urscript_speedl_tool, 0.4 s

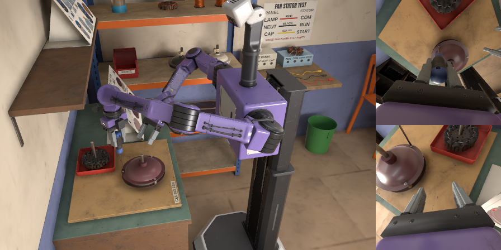R -217 903 1258, -47 71 -52, -74 0 68, 66. L -292 769 1058, 2 100 -1, 65 -1 76, 33. Base. Camera 988, -1 55 84, 100 1 0

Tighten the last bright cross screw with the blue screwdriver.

speedl(in_tool([0.000, 0.000, 0.000, 0.00, 0.00, 0.00]), a=5) # right
rq_move(76) # right
speedl(in_tool([0.054, 0.053, -0.030, -0.03, 0.02, -1.57]), a=5) # left
rq_move(255) # left
set_base([0.000, 0.000, 0.000])
